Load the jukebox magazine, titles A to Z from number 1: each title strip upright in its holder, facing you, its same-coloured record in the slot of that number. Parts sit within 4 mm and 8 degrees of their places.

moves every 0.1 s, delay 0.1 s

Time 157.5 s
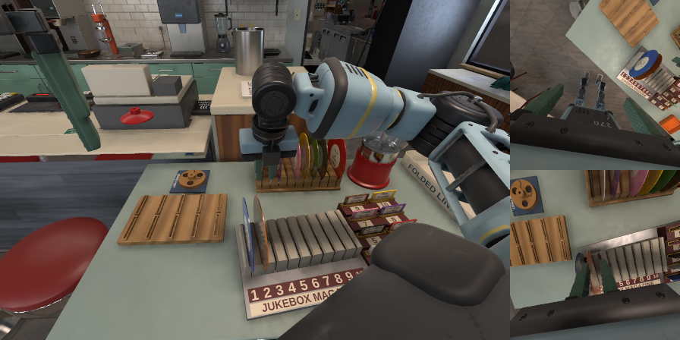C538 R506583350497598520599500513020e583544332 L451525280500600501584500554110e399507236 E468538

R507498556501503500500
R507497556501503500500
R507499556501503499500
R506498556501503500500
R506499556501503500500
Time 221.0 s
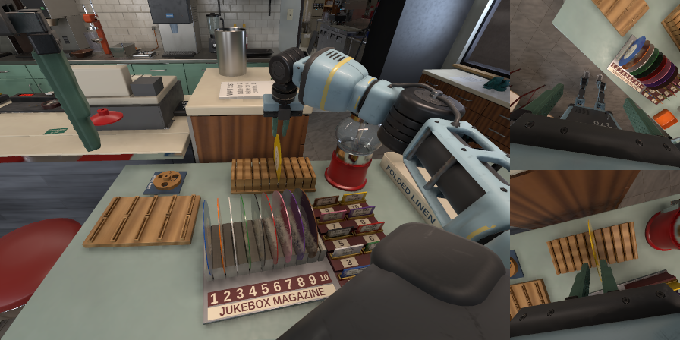C538 R519586404499598521600500504020e570543335 L451525280500600501584500554110e399507236 E468538

R501515499
R500518500
R500516500
R500512500
R500506500
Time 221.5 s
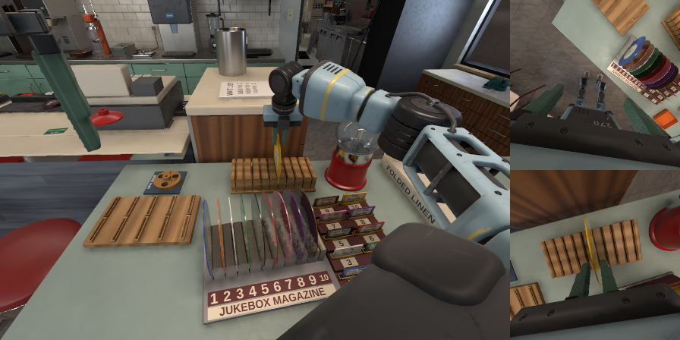C538 R520594403499598521600500503020e571546335 L451525280500600501584500554110e399507236 E468538

hold
hold
R500500500500500500480
hold
hold
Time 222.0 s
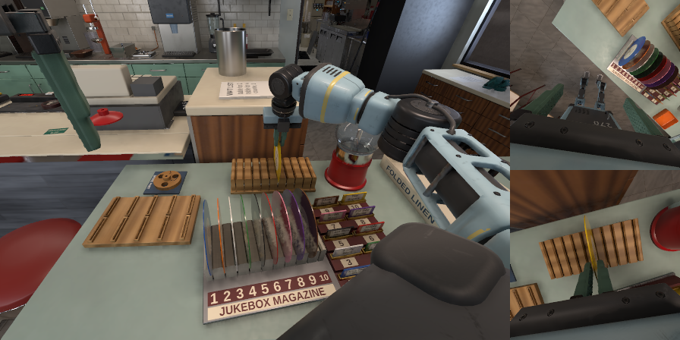C538 R520595403499598521600500503003e571547335 L451525280500600501584500554110e399507236 E468538

hold
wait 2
R501493500
R501483500
R500468500e497483500
R501459497
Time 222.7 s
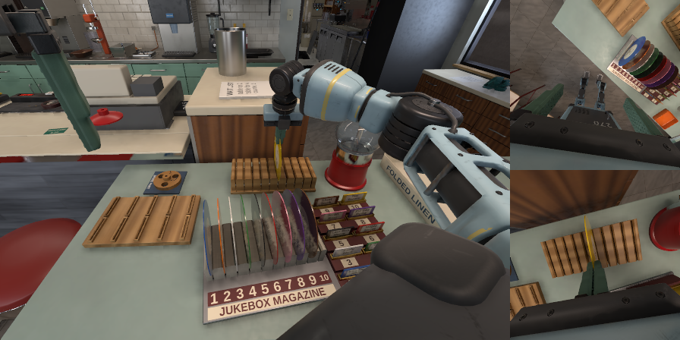C538 R520591403499598521600501503001e572546335 L451525280500600501584500554110e399507236 E468538

R506461484500498499500
R512471469500495499500
R517485458500494500500
R519495452500494500500
R518501449499495500500e543502483
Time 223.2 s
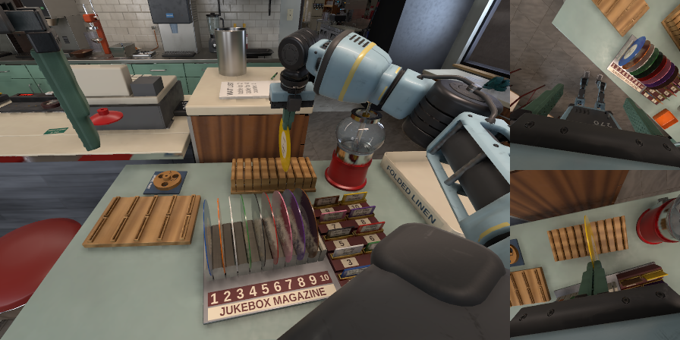C538 R524575392498598521600500509001e582539332 L451525280500600501584500554110e399507236 E468538

R516501450499496500500
R514500451499497500500
R512502451499497500500
R510501453
R510500454
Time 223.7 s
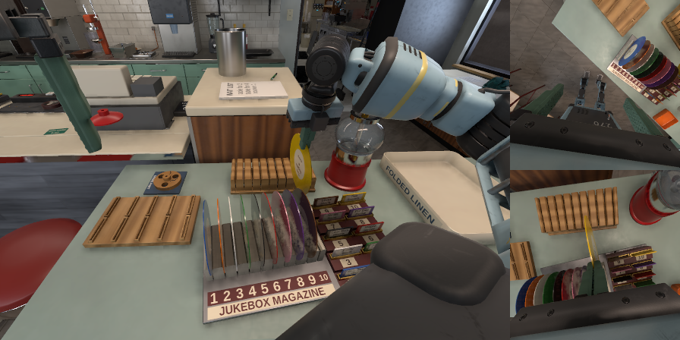C538 R532575368497598521599499516001e602542323 L451526280500600501584500554110e399507236 E468538

R508500455
R507501455
R507504457
R507508461
R505512473
